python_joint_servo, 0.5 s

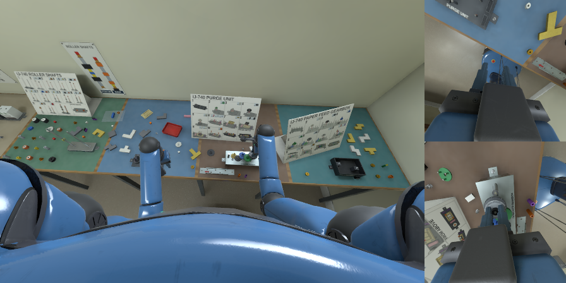R joints 1 10 87 0 -96 89, 497 -224 905, 0 0 -100, -100 1 0, 15. L joints 9 -8 117 0 -108 8, 375 265 960, 0 0 -100, 30 -95 0, 33. Torso joints 817. Base. Camera 97 3 1726, 50 2 -87, 5 -100 0
right.servo_j([0.020, 0.169, 1.513, -0.002, -1.681, 1.560])
right.gripper.move(0.015)
left.servo_j([0.165, -0.141, 2.036, -0.001, -1.893, 0.137])
left.gripper.move(0.033)
torso.move(0.817)
base.move(0.000, 0.000, 0.000)

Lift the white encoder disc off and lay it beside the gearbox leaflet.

right.servo_j([0.133, 0.137, 1.643, -0.001, -1.778, 1.447])
right.gripper.move(0.000)
left.servo_j([0.163, -0.141, 2.037, -0.001, -1.893, 0.139])
